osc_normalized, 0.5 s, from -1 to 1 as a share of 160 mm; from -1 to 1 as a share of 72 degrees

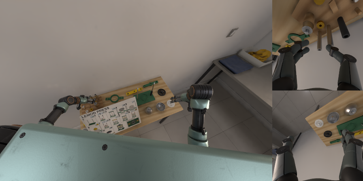R 435 -283 313, 27 -11 -96, 1 99 -11, 126, tips 0 -75 146, 12 74 147, -12 74 147. L 452 472 132, 53 -16 -83, 30 96 0, 45, tips 0 32 146, 12 -31 147, -12 -31 147. Base. Camera 120 10 892, 53 6 -85, 12 -99 0

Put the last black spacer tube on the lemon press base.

[0.002, 0.001, -0.001, 0.000, 0.000, 0.000, -1.00, 0.000, 0.000, 0.000, 0.000, 0.000, 0.000, 0.000, 0.000, 0.000, -0.110, 0.502, -0.053, -0.007, -0.030, 0.026, 0.28, 0.000, 0.000, 0.000, 0.000, 0.000, 0.000, 0.000, 0.000, 0.000, 0.000, 0.000, 0.000]
